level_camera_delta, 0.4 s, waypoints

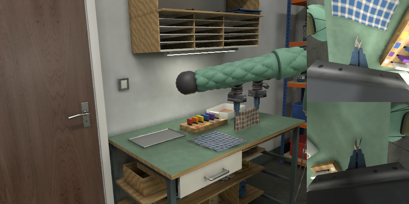R 686 406 1670, 0 100 0, 57 0 -82, 2. L 510 406 1548, 0 100 0, -57 0 82, 2. Base. Camera 1346, -1 19 98, 100 6 0

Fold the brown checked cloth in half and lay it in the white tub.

R500464500501500499498 L500464500500500500498 B500500500
